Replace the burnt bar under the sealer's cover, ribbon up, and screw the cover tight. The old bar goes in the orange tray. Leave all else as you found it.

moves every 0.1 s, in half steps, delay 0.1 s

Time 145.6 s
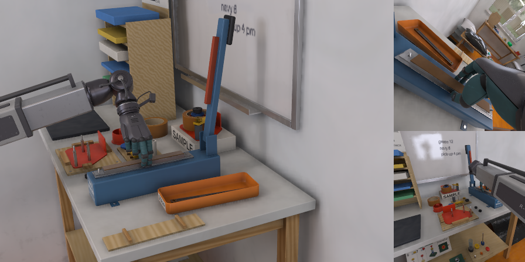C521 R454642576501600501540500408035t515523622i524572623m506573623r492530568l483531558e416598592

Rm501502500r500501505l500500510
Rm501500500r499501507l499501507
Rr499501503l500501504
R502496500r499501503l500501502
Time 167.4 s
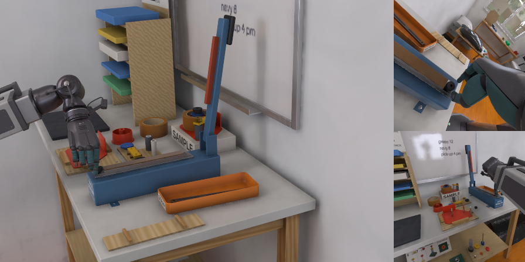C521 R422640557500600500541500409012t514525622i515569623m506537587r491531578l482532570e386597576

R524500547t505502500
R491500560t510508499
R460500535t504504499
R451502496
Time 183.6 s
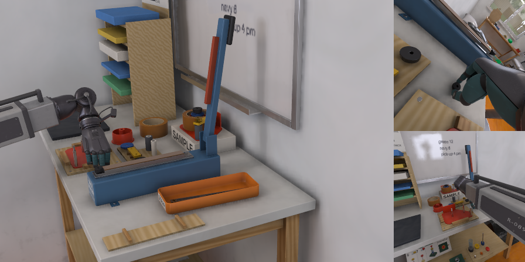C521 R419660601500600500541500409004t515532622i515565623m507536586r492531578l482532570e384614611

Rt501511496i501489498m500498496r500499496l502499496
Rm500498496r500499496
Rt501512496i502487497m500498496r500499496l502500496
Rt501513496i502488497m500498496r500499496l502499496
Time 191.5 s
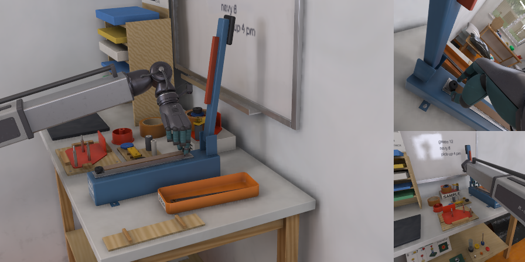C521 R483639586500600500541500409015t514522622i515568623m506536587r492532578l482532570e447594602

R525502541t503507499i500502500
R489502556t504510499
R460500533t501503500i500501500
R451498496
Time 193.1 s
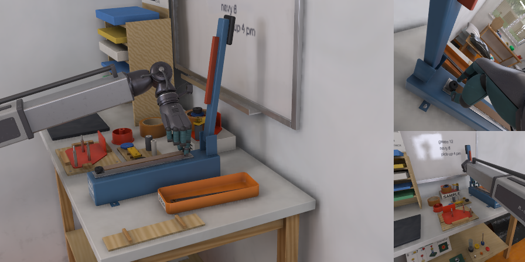C521 R483639586500600500541500409015t514522622i515568623m506536587r492532578l482532570e447594602

R525502541t503506499i500501500
R491500556t504509499i500502500
R460500533t501503500i500501500
R451500498
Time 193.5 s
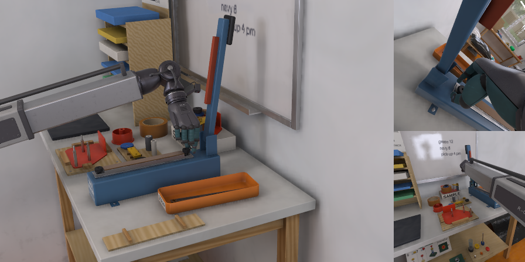C521 R485639594500600500541500409013t516527622i516572623m506536587r492532578l482532570e447594609

R469500474
R492498469t500499500i499490499
R505500479i499491499
hold
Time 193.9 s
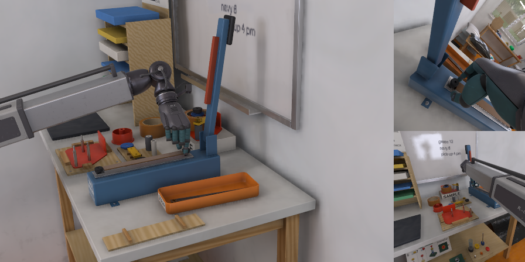C521 R481639589500600500541500409012t515526622i515569623m506536587r492532578l482532570e444595604

R502500500i500499500
Ri500501500
R502500498
R506500485i500501500
R515500476
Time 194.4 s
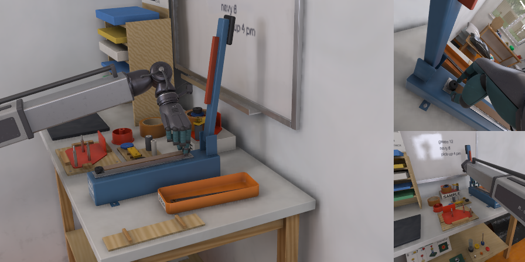C521 R482639587500600500541500409012t515526622i515568622m506536587r492532578l482532570e445595603

R533500492
R546500514t500504499
R525502541t503508499
R489502556t504511499
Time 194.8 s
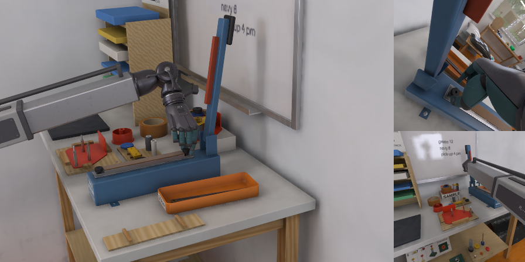C521 R488639588500600500541500409016t513521622i515568623m506536587r492532578l482532570e451594605

R458500533t501504500
R453498496t501500500
R475500461t500498500
R509500446i499491500
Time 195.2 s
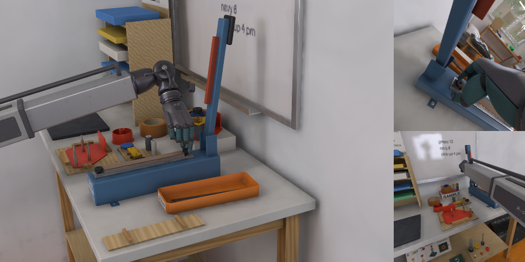C521 R481639591500600500541500409014t515527622i515575623m506536587r492532578l482532570e444595605

R540500469i500494500
R549500506i500499500
R523502539t503507499i500501500
R488502554t504509499
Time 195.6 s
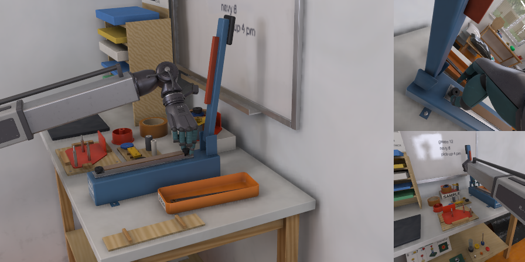C521 R488639590500600500541500409014t514524622i515568623m506536587r492532578l482532570e451594605

R460500533t501503500
R453498496
R475500461t500499500
R508500449i499492499
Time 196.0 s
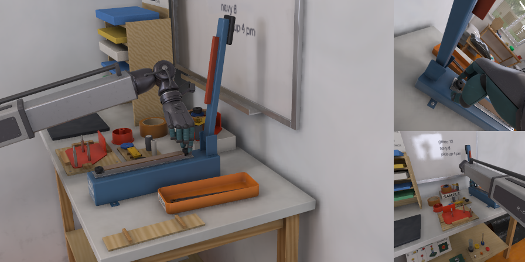C521 R481639591500600500541500409014t515527622i515575623m506536587r492532578l482532570e444595605

R540500469i500495499
R549500504i500499500
R525502539t503507499
R489502556t504510499
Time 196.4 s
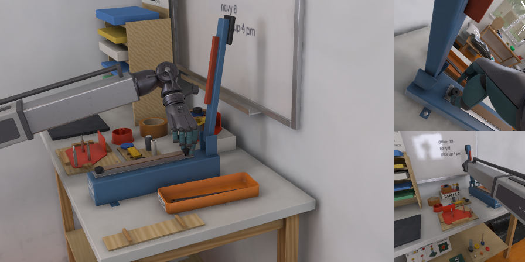C521 R488639588500600500541500409016t514521622i515568623m506536587r492532578l482532570e451594605

R460500533t501503500
R453498496
R475500461
R506498447t500499500i499492499
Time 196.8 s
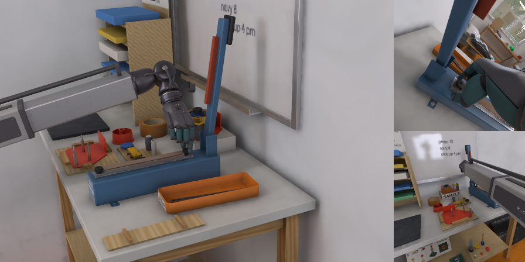C521 R482640591500600500541500409014t515527622i515574623m506536587r492532578l482532570e444595605

R538500469i500495499
R549500506i500499500
R525502539t502507499i500501500
R490502554t503509499
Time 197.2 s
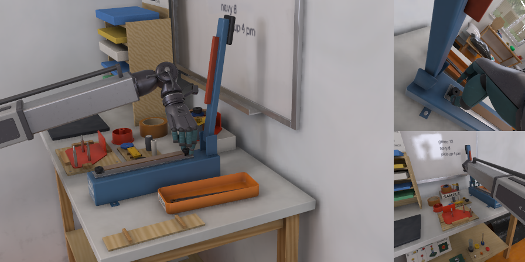C521 R488639588500600500541500409015t514522623i515568623m506536587r492532578l482532570e451594605

R460500533t501503499i500501500
R453500496
R475500461t500499500
R509498446i499491500
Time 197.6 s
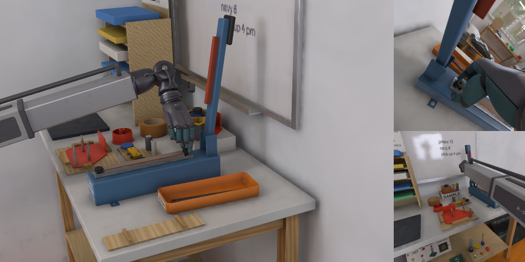C521 R481640590500600500541500409013t515527621i515572623m506536587r492532578l482532570e444595605

R538498469i500494500
R549500504i500499500
R525502541t503507499
R489502556t505510499
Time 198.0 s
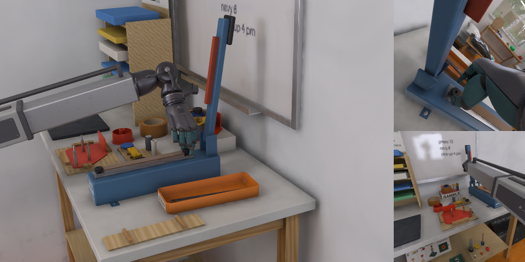C521 R488639590500600500541500409014t514524622i515568623m506536587r492532578l482532570e451594605

R460500533t502503500i500501500
R451500498t501500500
R469500474t499499500
R492500471i498491499
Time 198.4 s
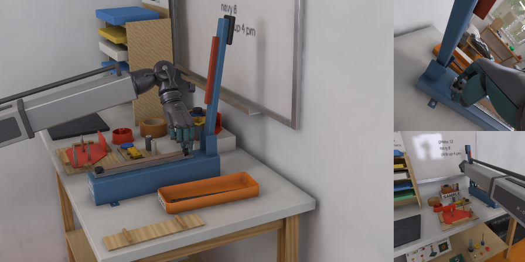C521 R481640591500600500542500409014t516526622i516574623m506536587r492532578l482532570e443595606

R505500479i499493499
Ri500495499
hold
hold
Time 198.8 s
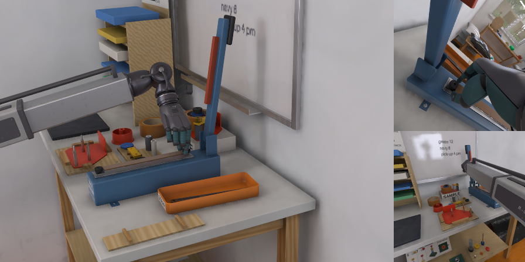C521 R481640588500600500541500409011t515526622i515567622m506536587r492532578l482532570e444595604

R506498487
R517498476
R535500490i500502501
R544502513
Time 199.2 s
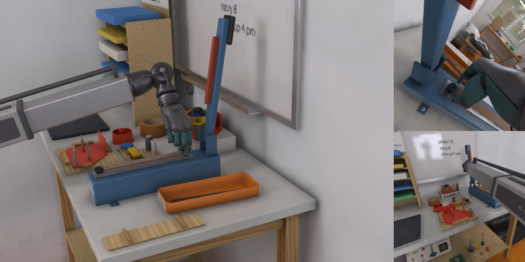C521 R484639586500600500541500409016t513520623i515566622m506536587r492532578l482532570e448594602

R523504541t504509499
R489502556t505511499i500501500
R460500533t502504500
R453498496t501500500
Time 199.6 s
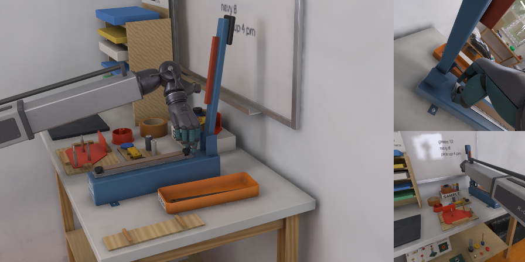C521 R485640594500600500541500409011t516528622i516572623m506536587r492532578l482532570e447595609

R475500461t500498500
R507500447t499498500i498492499
R540500469i499494499
R549500506i500499500
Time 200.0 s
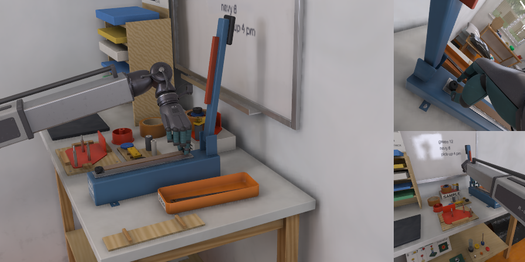C521 R483639586500600500541500409016t515522623i515569623m506536587r492532578l482532570e447595602

R523502540t503507499
R488500554t504510498i500502500
R460500533t501503499
R453500498
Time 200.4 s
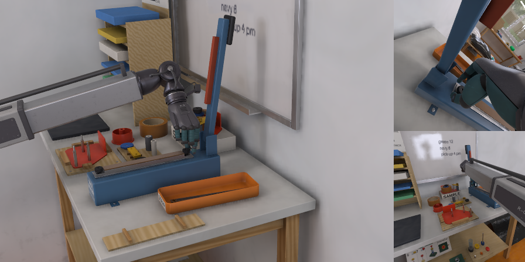C521 R485640594500600500541500409012t515527621i516572623m506536587r492532578l482532570e447595609

R475500461t500499501
R509498446i499490500
R540500469i500494500
R549500506i500499500
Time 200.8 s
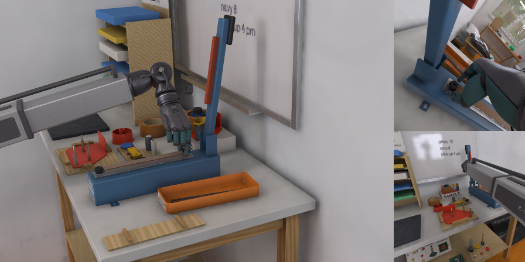C521 R485639586500600500541500409018t512520623i515568623m506536587r492532578l482532570e447595602

R525502539t503507499
R488502554t504509498
R458500533t501503499
R453500496
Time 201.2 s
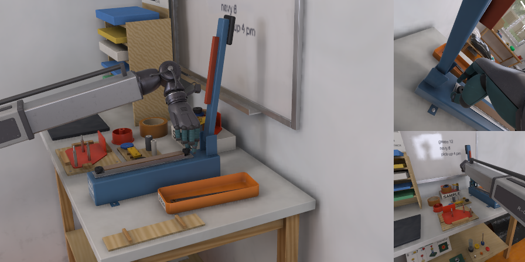C521 R485640594500600500541500409012t515527622i516572623m506536587r492532578l482532570e447595609

R475500461t500499500
R507498447i499492499
R538500469i500495499
R549500506i500499500
